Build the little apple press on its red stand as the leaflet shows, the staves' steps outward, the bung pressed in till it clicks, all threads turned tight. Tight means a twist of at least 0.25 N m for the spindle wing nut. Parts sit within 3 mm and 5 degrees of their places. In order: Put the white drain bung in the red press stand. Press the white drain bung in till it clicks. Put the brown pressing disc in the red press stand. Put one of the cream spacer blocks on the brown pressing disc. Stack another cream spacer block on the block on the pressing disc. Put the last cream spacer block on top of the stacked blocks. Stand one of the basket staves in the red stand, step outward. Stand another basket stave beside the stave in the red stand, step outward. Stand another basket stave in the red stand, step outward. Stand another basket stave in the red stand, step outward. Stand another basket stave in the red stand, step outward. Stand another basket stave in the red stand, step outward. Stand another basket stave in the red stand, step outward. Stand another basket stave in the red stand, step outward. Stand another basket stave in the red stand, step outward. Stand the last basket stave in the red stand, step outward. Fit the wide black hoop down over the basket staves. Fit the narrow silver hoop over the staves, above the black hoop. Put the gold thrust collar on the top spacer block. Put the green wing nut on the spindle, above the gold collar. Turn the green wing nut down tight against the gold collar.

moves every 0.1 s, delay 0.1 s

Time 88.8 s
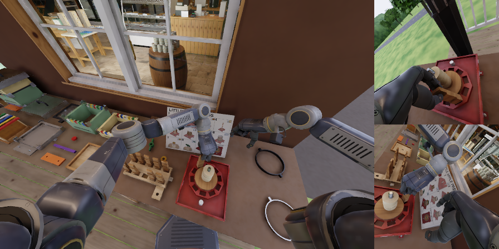C550 R560618328494600494427500568044t515506625i515588626m506543574r490540566l478539560e627563251 L521648323501600498468502595005t515465624i524445626m506444625r490457555l478458551e451588311

R499499499
hold
L499500498
L498500498501499498500
L498501497502498497500
L498502496503498496500
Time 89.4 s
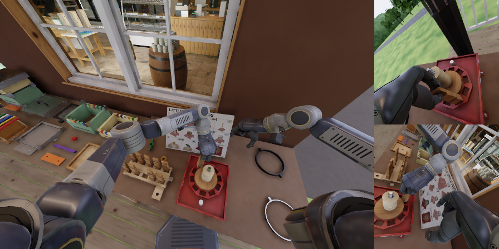C550 R560618328494600494427500568044t515506625i515588626m506543574r490540566l478539560e627563251 L521648322503600499466502594005t515465624i524445626m506444625r490457555l478458551e449589310

L498503497503498497500
L499503498501499498500
L499503498500500499500
L499504499
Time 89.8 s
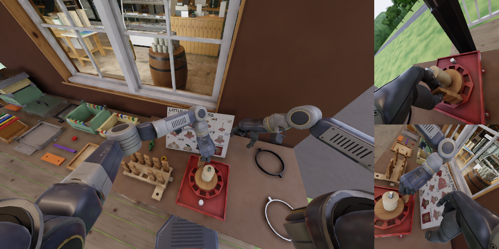C550 R560618328494600494427500568044t515506625i515588626m506543574r490540566l478539560e627563251 L521650322506600502465501594005t515465624i524445626m506444625r490457555l478458551e446591310

L499504499
L499504498
L499504499
L499504499
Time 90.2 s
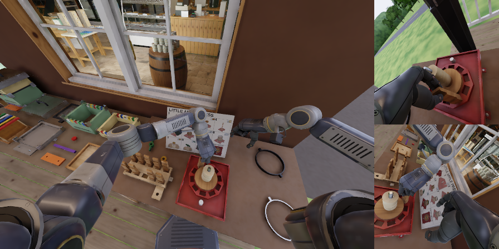C550 R560618328494600494427500568044t515506625i515588626m506543574r490540566l478539560e627563251 L521652322506600502465501594005t515465624i524445626m506444625r490457555l478458551e447592309

L499504499
L499505499
L499504499
L499502498
